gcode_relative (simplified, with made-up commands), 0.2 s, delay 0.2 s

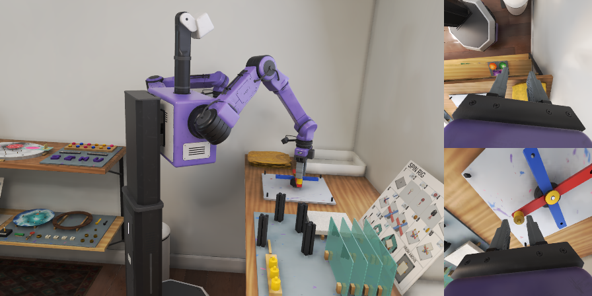R 524 -187 106, 0 0 -100, 81 59 0, 36. L 389 346 230, 0 0 -100, 71 70 0, 40. Base. Camera -494 -1383 666, 45 85 -29, 89 -45 5

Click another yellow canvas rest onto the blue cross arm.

T1 G91 G1 X-18.4 Y-42.2 Z5.0 A0.6 B0.1 C-2.1 S36.2
